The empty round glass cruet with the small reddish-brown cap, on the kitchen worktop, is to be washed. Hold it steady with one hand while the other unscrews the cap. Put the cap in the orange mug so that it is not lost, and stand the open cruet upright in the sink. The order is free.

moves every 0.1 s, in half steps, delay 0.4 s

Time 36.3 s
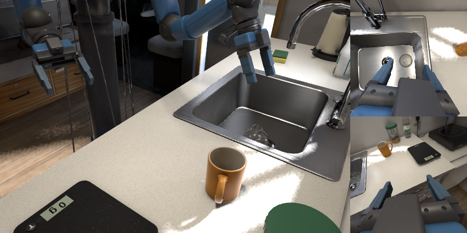C532 R438577403554550432421500438094e371576509 L565579429533586462424500435080e500566504

hold
hold
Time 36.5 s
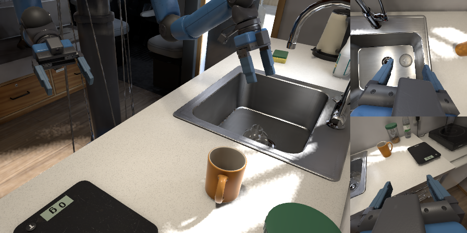C532 R438577403554550432421500438094e371576509 L565579429533586462424500435080e500566504

hold
hold
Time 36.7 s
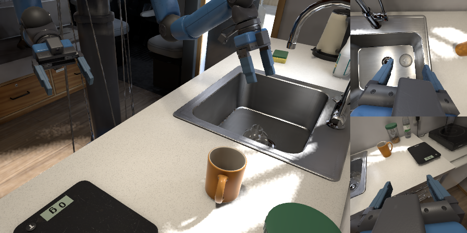C532 R438577403554550432421500438094e371576509 L565579429533586462424500435080e500566504

hold
hold
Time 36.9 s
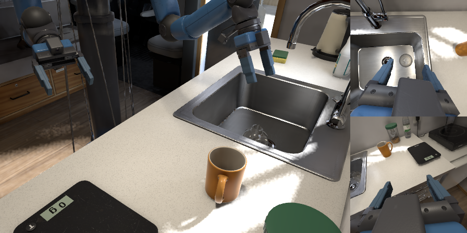C532 R438577403554550432421500438094e371576509 L565579429533586462424500435080e500566504

hold
hold
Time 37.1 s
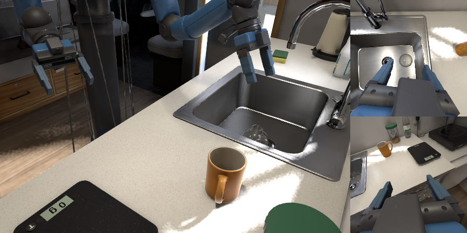C532 R438577403554550432421500438094e371576509 L565579429533586462424500435080e500566504

done
